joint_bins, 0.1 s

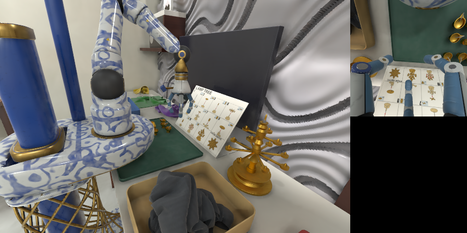R joints -77 30 -85 134 34 49 -93, 360 2 989, -3 -8 -100, 48 87 -8, 75, tips 0 -46 146, 39 23 146, -39 23 146. Torso joints 574. Base. Camera -2 -592 1255, 45 80 -39, 88 -48 4

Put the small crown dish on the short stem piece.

112 132 131 133 134 126 139 135 128 128 128 128 128 128 128 128 128 127 128 128 128
